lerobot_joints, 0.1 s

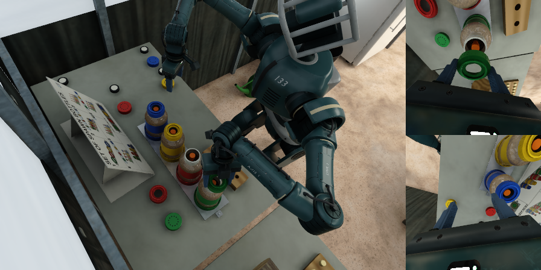R joints 117 33 -102 100 113 -90 104, 436 -118 241, -1 -1 -100, 63 78 -1, 76. L joints 105 60 -90 117 95 -109 139, 395 294 218, 2 22 -97, -99 12 1, 65. Torso joints 350. Base. Camera 616 550 996, -24 -47 -85, -95 28 12
{"right_j1.pos": 117.0, "right_j2.pos": 32.8, "right_j3.pos": -101.9, "right_j4.pos": 99.9, "right_j5.pos": 113.1, "right_j6.pos": -90.0, "right_j7.pos": 103.8, "right_grip.pos": 69, "left_j1.pos": 105.3, "left_j2.pos": 60.1, "left_j3.pos": -89.6, "left_j4.pos": 116.8, "left_j5.pos": 94.7, "left_j6.pos": -108.7, "left_j7.pos": 138.5, "left_grip.pos": 59, "t1.pos": 350.5, "forward.pos": 0.0, "left.pos": 0.0, "turn_left.pos": 0.0}

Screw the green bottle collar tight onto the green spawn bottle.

{"right_j1.pos": 116.9, "right_j2.pos": 32.8, "right_j3.pos": -101.9, "right_j4.pos": 99.9, "right_j5.pos": 113.1, "right_j6.pos": -90.0, "right_j7.pos": 103.7, "right_grip.pos": 70, "left_j1.pos": 104.6, "left_j2.pos": 59.0, "left_j3.pos": -89.8, "left_j4.pos": 117.0, "left_j5.pos": 94.4, "left_j6.pos": -108.1, "left_j7.pos": 139.8, "left_grip.pos": 46, "t1.pos": 350.5, "forward.pos": -0.1, "left.pos": 0.1, "turn_left.pos": 0.0}
